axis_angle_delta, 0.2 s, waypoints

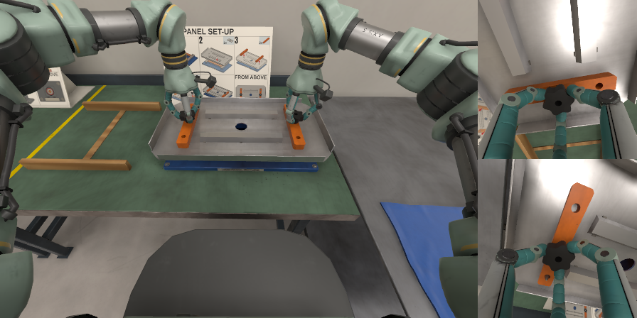R 590 -179 957, 0 0 -100, 20 98 0, 35, tips 0 -25 145, 25 10 145, -20 15 145. L 594 158 957, 0 0 -100, -95 -32 0, 36, tips 0 25 145, 16 -17 144, -28 -8 146. Base. Head 0 48. Camera 109 -2 1294, 66 0 -75, 0 -100 0

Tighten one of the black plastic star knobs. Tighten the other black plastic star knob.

right position: -0.2 0.0 0.2; rotation: -0.06 0.16 -0.99 1.2; gripper: 2.0; thumb: 0.0 1.2 -0.5; index: -2.0 -0.5 -0.9; middle: 1.2 -1.5 -0.8
left position: -0.2 0.3 0.2; rotation: 0.02 -0.04 -1.00 2.1; gripper: 2.1; thumb: 0.0 -1.2 -0.5; index: -0.9 1.6 -0.8; middle: 2.3 0.2 -0.9
base: 0.0 0.0 0.0
